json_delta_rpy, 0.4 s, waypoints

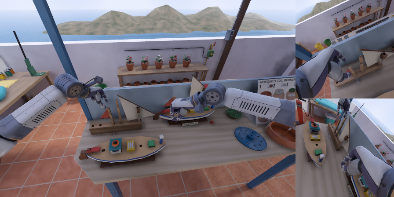R 520 -199 198, -2 12 -99, 69 72 7, 0, tips 13 41 123, 18 52 125, 6 44 68, -10 41 61, -22 40 55. L 649 151 228, 0 -31 -95, -100 0 0, 26, tips 15 -18 125, 15 -76 126, 7 -43 74, -10 -40 66, -21 -39 60. Base. Camera 136 -11 641, 78 -11 -61, -13 -99 0

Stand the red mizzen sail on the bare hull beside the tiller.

{"right": {"position": {"x": -0.1, "y": -0.3, "z": -0.2}, "thumb": {"thumb_x": 0.8, "thumb_y": 3.2, "thumb_z": -1.0}, "index": {"index_x": -0.4, "index_y": -3.2, "index_z": -0.9}, "middle": {"middle_x": 0.0, "middle_y": 0.0, "middle_z": 0.3}, "ring": {"ring_x": -0.1, "ring_y": -0.3, "ring_z": 0.0}, "little": {"little_x": 0.3, "little_y": 0.1, "little_z": -0.1}}, "left": {"position": {"x": 0.2, "y": -0.5, "z": -2.3}, "rotation": {"roll": 0.1, "pitch": -0.1, "yaw": -0.1}, "grip": 0.24, "thumb": {"thumb_x": 0.0, "thumb_y": -3.5, "thumb_z": 0.0}, "index": {"index_x": 0.0, "index_y": 2.9, "index_z": 0.0}, "middle": {"middle_x": 0.0, "middle_y": 0.0, "middle_z": 0.1}, "little": {"little_x": 0.3, "little_y": 0.0, "little_z": 0.1}}, "base": {"forward": 0.0, "left": -0.1, "turn_left": 0.0}}
